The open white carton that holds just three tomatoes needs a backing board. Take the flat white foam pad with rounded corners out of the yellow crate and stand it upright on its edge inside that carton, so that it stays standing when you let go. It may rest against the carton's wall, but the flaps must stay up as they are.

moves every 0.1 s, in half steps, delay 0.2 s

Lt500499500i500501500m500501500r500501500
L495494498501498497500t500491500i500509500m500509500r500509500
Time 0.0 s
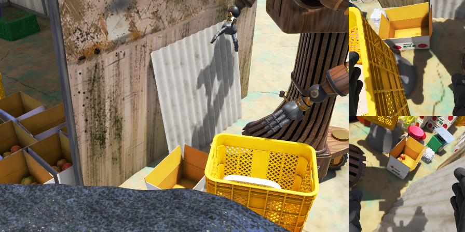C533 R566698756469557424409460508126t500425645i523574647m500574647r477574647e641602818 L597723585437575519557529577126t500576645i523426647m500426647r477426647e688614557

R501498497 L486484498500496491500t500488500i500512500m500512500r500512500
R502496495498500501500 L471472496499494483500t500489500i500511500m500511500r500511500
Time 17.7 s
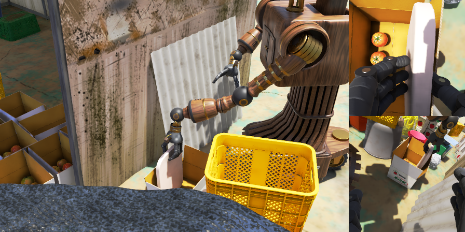C533 R569755737464540416411458518126t500425645i523574647m500574647r477574647e650676813 L483801628484595472419503558028t500538645i523492646m500492646r477493646e571713631

Lt500523500i500469501m500469501r500469501
Lt500512500i500477500m500476500r500476500
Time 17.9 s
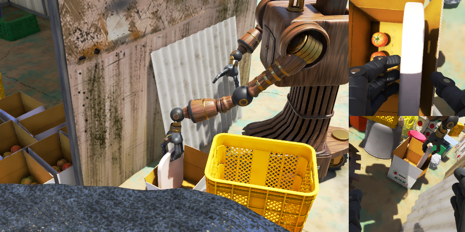C533 R569755737464540416411458518126t500425645i523574647m500574647r477574647e650676813 L483801628484595472419503558062t500551645i523470647m500471647r477471647e571713631

Lt500506499i500487499m500486499
Lt500500499
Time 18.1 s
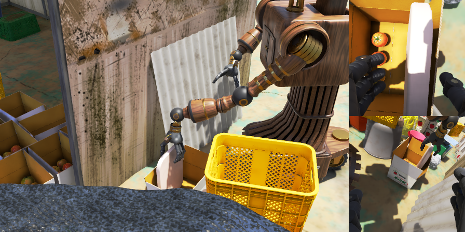C533 R569755737464540416411458518126t500425645i523574647m500574647r477574647e650676813 L483801628484595472419503558090t500562645i523454648m500455648r477455648e571713631

Lt500497499
L500498500t500495500
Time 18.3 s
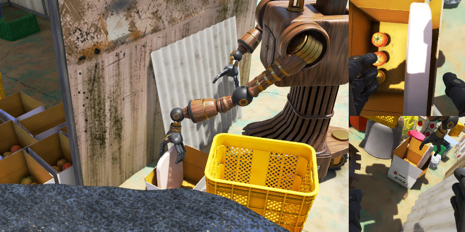C533 R569755737464540416411458518126t500425645i523574647m500574647r477574647e650676813 L483801628483595472419503558097t500563645i523448647m500448647r477448647e571713631

L499492498t500494500
L498482496t500495500
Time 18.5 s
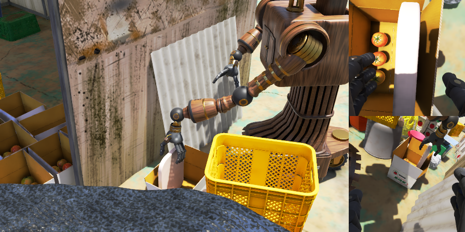C533 R569755737464540416411458518126t500425645i523574647m500574647r477574647e650676813 L483801628483595472419503558095t500560645i523447647m500447647r477447647e571713631

L496464491t500496500
L493446486
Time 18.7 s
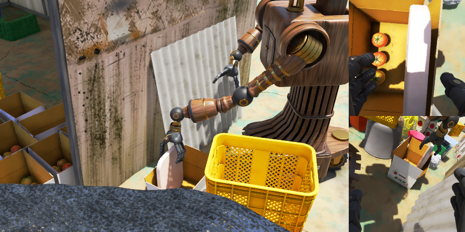C533 R569755737464540416411458518126t500425645i523574647m500574647r477574647e650676813 L483799627483595472419503558093t500557645i523447647m500447647r477447647e572714631

L495432480
L500426476
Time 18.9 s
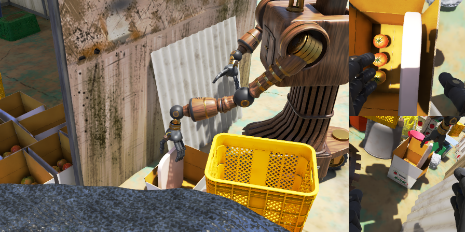C533 R569755737464540416411458518126t500425645i523574647m500574647r477574647e650676813 L482793626483595472419503558091t500556645i523447647m500447647r477447647e574715631

L508418465
L516416459
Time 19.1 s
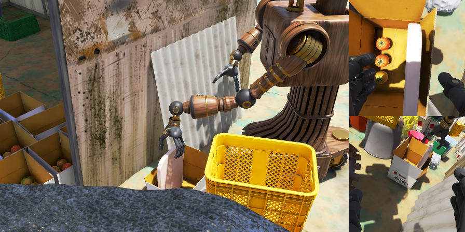C533 R569755737464540416411458518126t500425645i523574647m500574647r477574647e650676813 L482785623483595472419502558091t500555645i523447647m500447647r477447647e576717631

L515430466
L511450477
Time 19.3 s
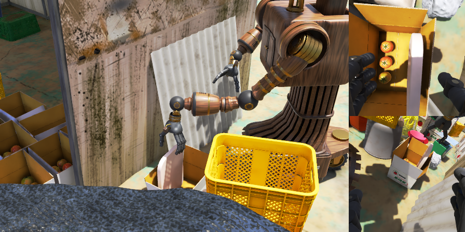C533 R569755737464540416411458518126t500425645i523574647m500574647r477574647e650676813 L483775619483595472419502558091t500555645i523447647m500447647r477447647e579719629

L506474488
hold
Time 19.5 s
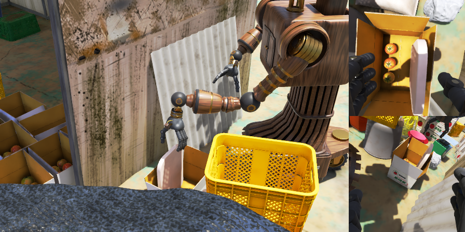C533 R569755737464540416411458518126t500425645i523574647m500574647r477574647e650676813 L485769616483595472419502558091t500555645i523447647m500447647r477447647e580720628

hold
L500500500
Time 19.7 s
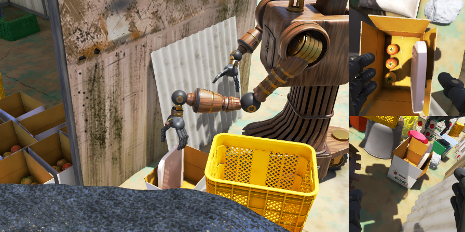C533 R569755737464540416411458518126t500425645i523574647m500574647r477574647e650676813 L485768616483595472419503558091t500555645i523447647m500447647r477447647e580720628

hold
hold
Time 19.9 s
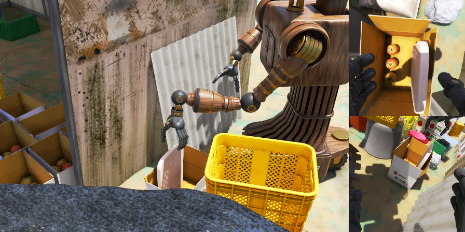C533 R569755737464540416411458518126t500425645i523574647m500574647r477574647e650676813 L485768616483595472419503558091t500555645i523447647m500447647r477447647e580720628

hold
hold
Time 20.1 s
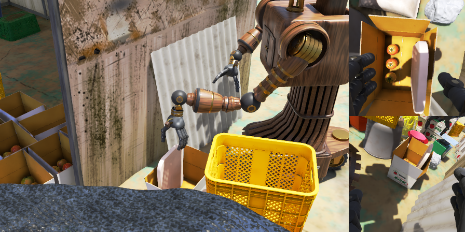C533 R569755737464540416411458518126t500425645i523574647m500574647r477574647e650676813 L485768616483595472419503558091t500555645i523447647m500447647r477447647e580720628

hold
hold
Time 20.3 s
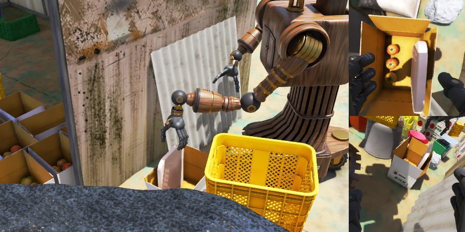C533 R569755737464540416411458518126t500425645i523574647m500574647r477574647e650676813 L485768616483595472419503558091t500555645i523447647m500447647r477447647e580720628

hold
hold
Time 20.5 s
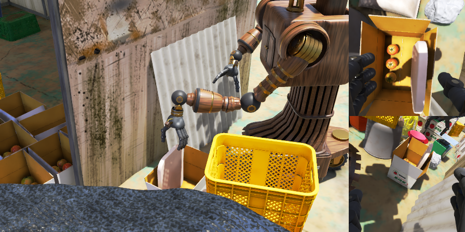C533 R569755737464540416411458518126t500425645i523574647m500574647r477574647e650676813 L485768616483595472419503558091t500555645i523447647m500447647r477447647e580720628

hold
hold
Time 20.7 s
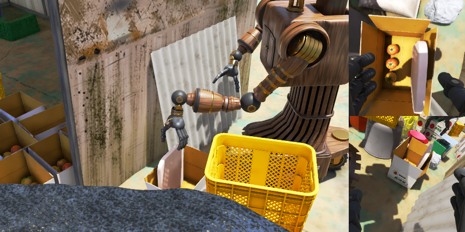C533 R569755737464540416411458518126t500425645i523574647m500574647r477574647e650676813 L485768616483595472419503558091t500555645i523447647m500447647r477447647e580720628

hold
hold
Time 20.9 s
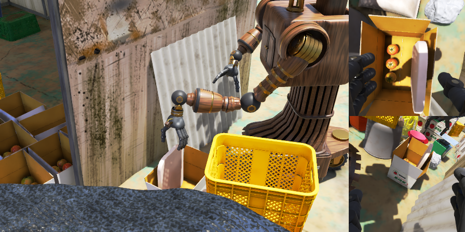C533 R569755737464540416411458518126t500425645i523574647m500574647r477574647e650676813 L485768616483595472419503558091t500555645i523447647m500447647r477447647e580720628

hold
hold
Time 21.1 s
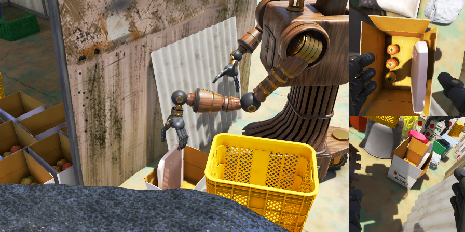C533 R569755737464540416411458518126t500425645i523574647m500574647r477574647e650676813 L485768616483595472419503558091t500555645i523447647m500447647r477447647e580720628

hold
hold
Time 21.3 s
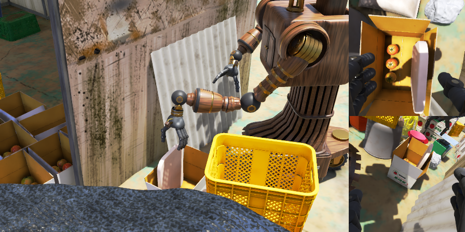C533 R569755737464540416411458518126t500425645i523574647m500574647r477574647e650676813 L485768616483595472419503558091t500555645i523447647m500447647r477447647e580720628

done
